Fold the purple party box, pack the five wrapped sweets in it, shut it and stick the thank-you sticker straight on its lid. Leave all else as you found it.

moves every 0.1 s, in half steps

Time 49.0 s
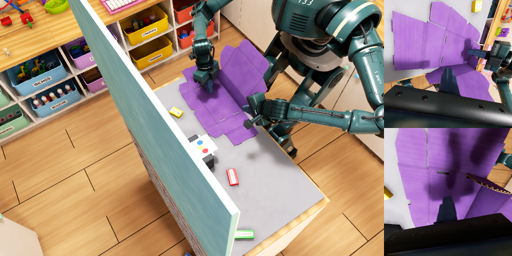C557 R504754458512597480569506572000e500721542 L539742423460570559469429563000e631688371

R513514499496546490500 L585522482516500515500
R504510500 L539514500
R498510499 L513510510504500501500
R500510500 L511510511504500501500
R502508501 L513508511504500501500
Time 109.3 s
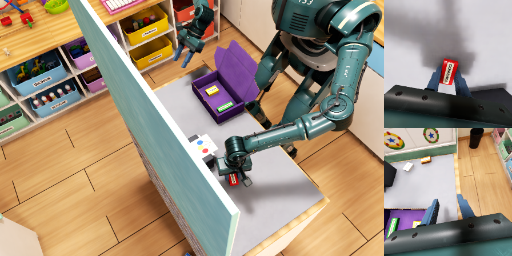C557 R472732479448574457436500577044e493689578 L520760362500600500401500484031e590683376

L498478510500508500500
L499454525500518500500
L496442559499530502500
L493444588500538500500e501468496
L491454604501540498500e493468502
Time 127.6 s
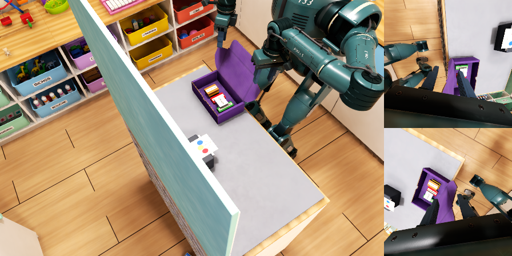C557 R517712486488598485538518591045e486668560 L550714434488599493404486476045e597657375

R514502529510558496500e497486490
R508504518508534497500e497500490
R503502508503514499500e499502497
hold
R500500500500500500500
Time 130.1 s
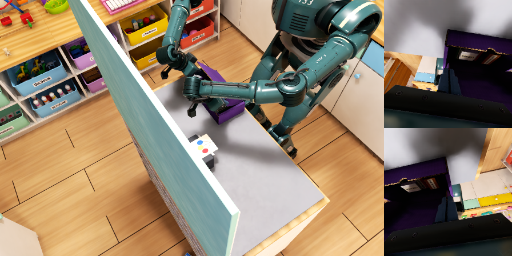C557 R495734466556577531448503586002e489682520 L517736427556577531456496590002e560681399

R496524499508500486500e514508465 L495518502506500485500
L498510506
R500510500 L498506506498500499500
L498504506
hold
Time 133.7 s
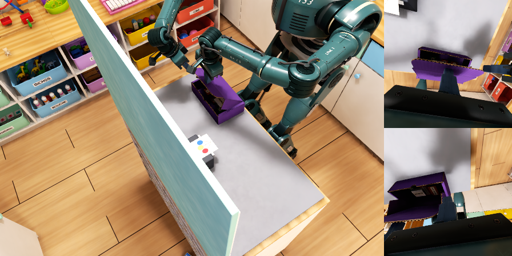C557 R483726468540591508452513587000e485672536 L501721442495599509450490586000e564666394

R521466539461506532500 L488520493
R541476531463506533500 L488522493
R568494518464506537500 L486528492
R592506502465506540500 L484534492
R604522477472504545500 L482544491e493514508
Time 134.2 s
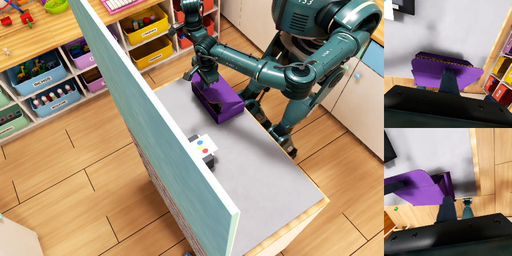C557 R494722475509597477452525584000e487669565 L498726440495599509450490586000e563669395

R609538453476506549500 L480554490
R598552431483506547500 L484550492
R578558423491506544500e491526322 L490540494e497514503
R553554433493506534500 L493530495
R530546452494504521500 L497524497
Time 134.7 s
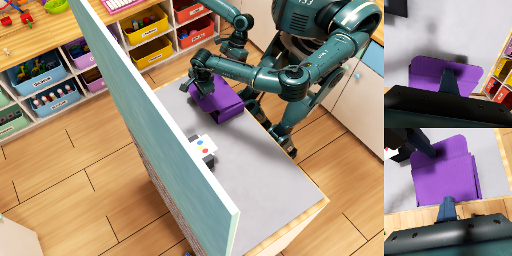C557 R519735459466586461446516583000e485674533 L494738438495599509450489586000e561673397

R512530475 L498518499
hold
hold
R500500500
R500502500 L500498500
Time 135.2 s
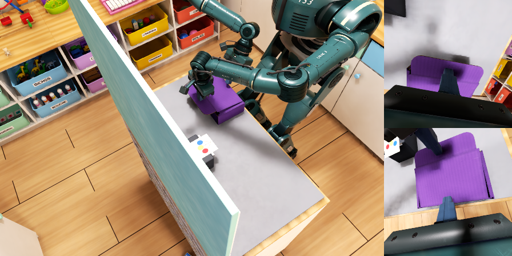C557 R521739456462584460446515583000e487678527 L493741438495599509450490586000e561675397

R497514501499502502500 L494492498
R494528504 L488484497
R497530503e500510500 L480494492
R499524502 L475512488
R500520500503500499500 L481536488
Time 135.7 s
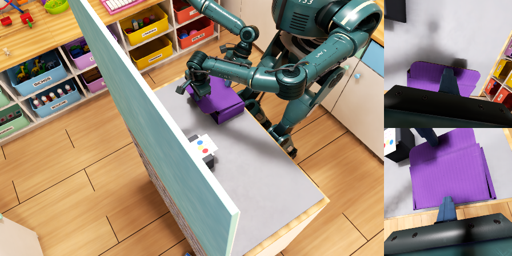C557 R520743456461582460447515583000e487680527 L490740436495599509450490586000e559675399

L490550494
L495556496
L495554496
L495554496
L495554496
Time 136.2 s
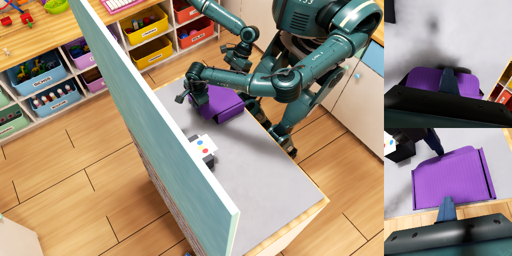C557 R520743456460582460447515583000e487680526 L488752435495599509450490586000e558682401

L500534500
L504514501
L509492506
L514478508
L518472509
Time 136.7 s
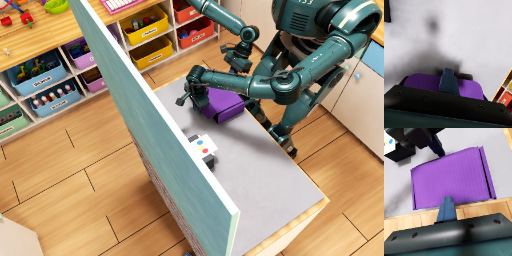C557 R521743456461583460447515583000e487680526 L489754435494599508450490586000e559683401

L518472509
L518474509
L519474512
L523476513
L528478516
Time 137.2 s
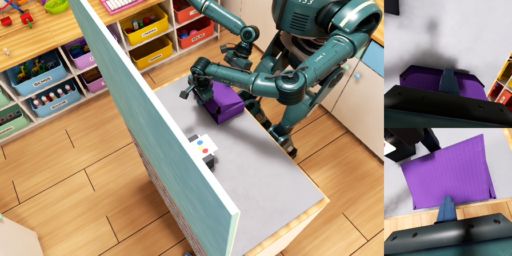C557 R521743456461583460447515583000e487680526 L493747438494599508450490586000e561679398

L530484516
L530490516e509488488
L519496512e505486493
L509498506e501494498
hold
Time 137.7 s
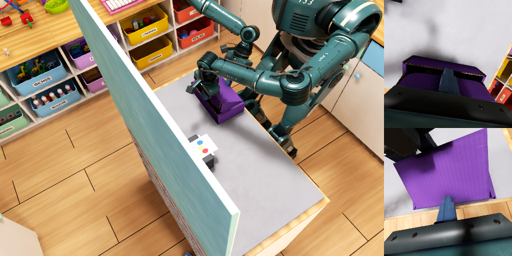C557 R521743456460583460447515583000e487680526 L499745441494599508450490586000e563677395

hold
R496522500509498478500
R494522500514494460500
R494524500514494454500
R492526499512496458500 L499500502
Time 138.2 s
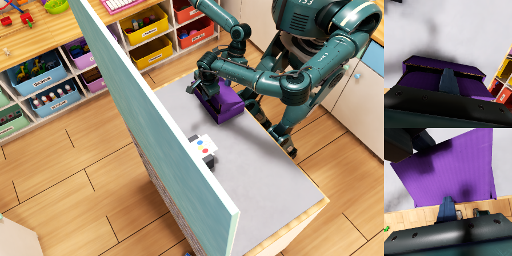C557 R521743456481591464447521582000e485678534 L498745441494599509450490586000e563677395

R493526497512498470500 L496500499
R491528496509498482500 L494500498
R493528497506500491500 L493498497
L489498496
L483494493
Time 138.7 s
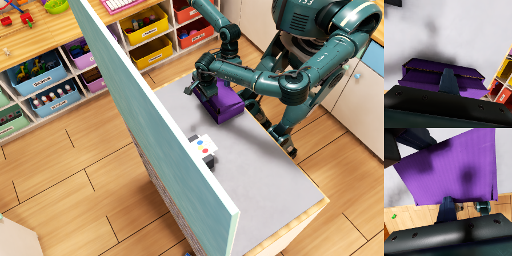C557 R520743456495595469449525583000e485679537 L496745440494599509450490586000e562678396

R493516497504500500500 L482486484503500499500
R487490495510500502500 L494466457507500503500
R475464488514502501500e501462475 L508452430512494509540
R449450471516500493500 L519456426508466518540
R428454459515498484500 L521470435500436526540
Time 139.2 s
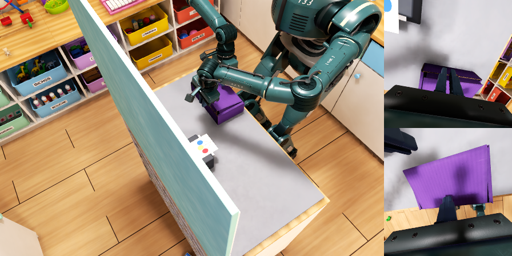C557 R515737453496597478450517585000e485673533 L497736427486598513443481580013e571675387

R427480460512498481500 L519480441497422529532e570480448
R443508469508498484500 L519484441497420529500e564480459
R470536484504498491500 L522488440498420527500e550490471
R490550494 L522490440498418527500e544496476
R496550499 L520490439497418529500
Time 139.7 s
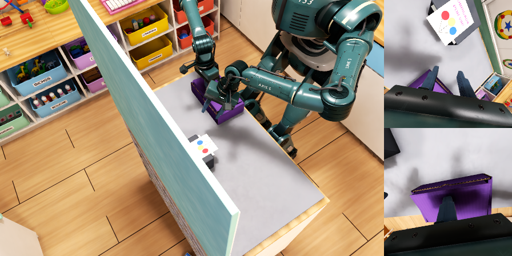C557 R503740446509598485451518585000e486676529 L502731411459590488410462523045e587671377

R500548500 L521492437497418529500
R501530503 L521494437498418527500
R501516503 L520496439498420527500
L515500452497438523500
L510502470499458514500
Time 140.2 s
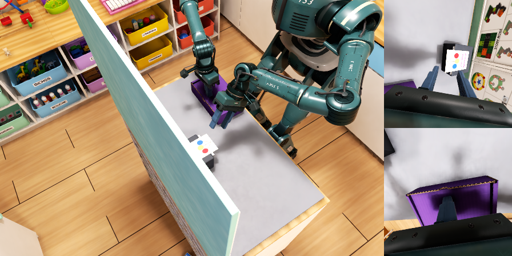C557 R502745446508598484450518585000e486679528 L508730395458578455427441465045e590675375

L502502484500478506500
hold
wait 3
L498502499
L498504499
hold
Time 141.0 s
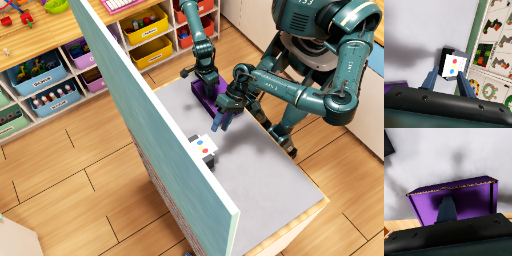C557 R502745446508598484450518585000e486679528 L509730393460577451433438459045e589676376

hold
hold
R503492503 L480528490
R503468508502500501510 L464554482500500500497e481520510
R497448529497500507508 L464560482e478522513
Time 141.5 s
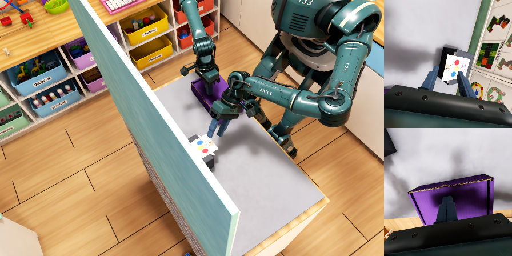C557 R503741447507599484450517585004e486678529 L504738391460577450433439458045e587678377

R492442557492502514512 L471544486e483518510
R489452577489502517500 L477526489
R488466584490500515509 L477510487
R491476587492500516500 L481494488500500500482
R492482585492500516500 L488484493500500500468
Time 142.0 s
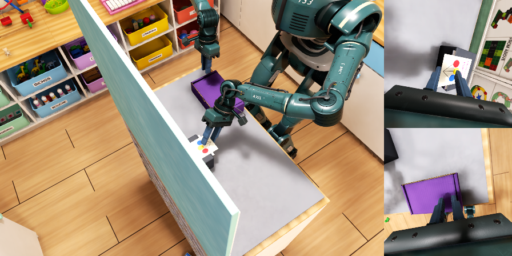C557 R500731466493597476449517584017e485670552 L498742388460577450433439458034e583681379

R492488568495500513500 L493480497
R495494545496500509500 L491482494501500503475
R496500520
R498502506500500500503
hold
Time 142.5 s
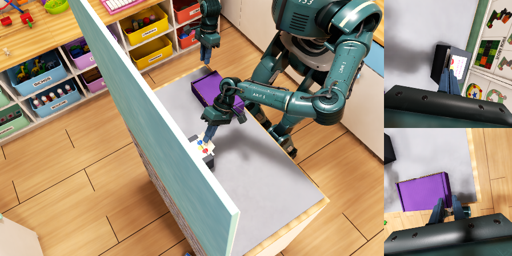C557 R499729477486595472447517583020e487670565 L497738387460577451433438458000e583679379

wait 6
R499502497
hold
hold
R498500499
hold
L497502497
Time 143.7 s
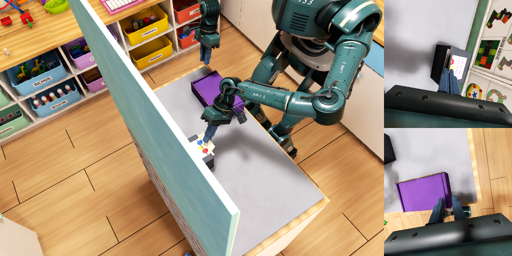C557 R499729477486595472447517583020e487670565 L497738387460577451433438458000e583679379

L491488494
L487472490
L483448489
L491436494
L502420501
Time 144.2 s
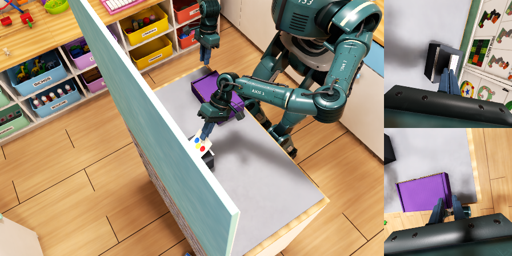C557 R498729476487595472447517583020e487670565 L495728385460577451433439458000e583675379

L510420508502496501500e505458498
L513444527514468501500e477468515
L514474546530440501500e451488530
L514492557538426502500e451504532
L514496557540424503500e453508533
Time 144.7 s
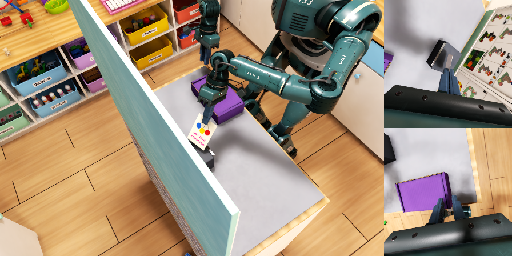C557 R498729477487595472447517583020e487670565 L498716394476585454456448427000e576669383

L515498555538424502500e463510528
L514496557538424502500e466510527
L514498557540424503500e475514520
L514500557540424503500e487502512
L515502555540424503500e494500504
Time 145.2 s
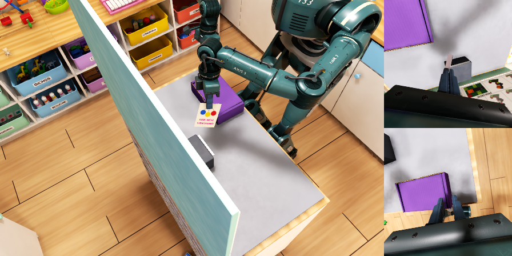C557 R498729476487595472447517583020e487670565 L502715410498598479521480404000e569672389

L515500555536424501500e497510501
Re500502500 L515504555525422491500e487506512
Re502504501 L514508557513422477500e473486526
L512506556506424468500e463470539
L515506555503424465500e465472540
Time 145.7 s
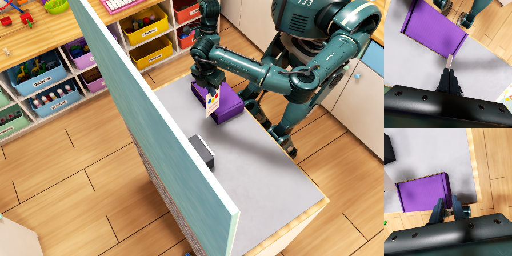C557 R498729477487595472447517583020e487670565 L505716425517599503579488439000e564670394

L515508555502422462500e467482541
L515512555502422462500
L513514555504424463500
L515514555504424463500
L515516555502424462500
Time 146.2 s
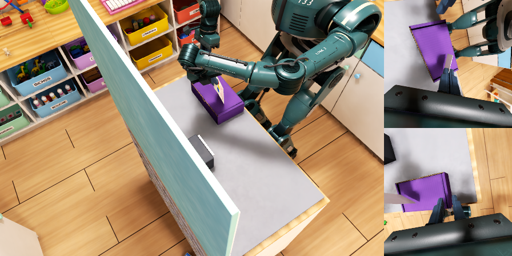C557 R498729477487595472447517583020e487670565 L508719439539589524592461497000e558672401

L514516553502426462500e504526495
L510512540503444471500
L507508526501462481500
L504506512501480492500
L501504503
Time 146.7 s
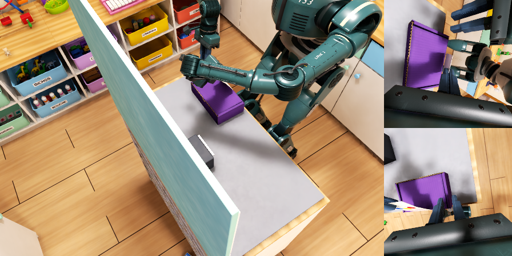C557 R498729477487595472447517583020e487670565 L511722450542577547569439539000e559677400

L500502500
hold
hold
L501516498
L498530495
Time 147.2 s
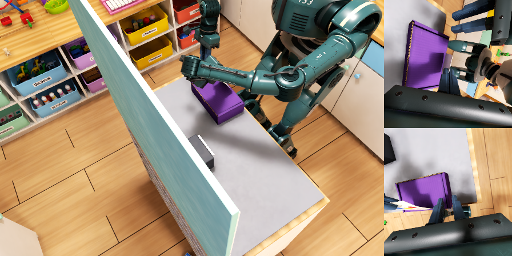C557 R498729477487595472447517583020e487670565 L511723450542577548569439539000e559677399

L485542488
R504502495499500502503 L474546483
R518506475501502509500 L472550484
R537512455502504516504 L477552487
R546514443501504520500e486496400 L485546490
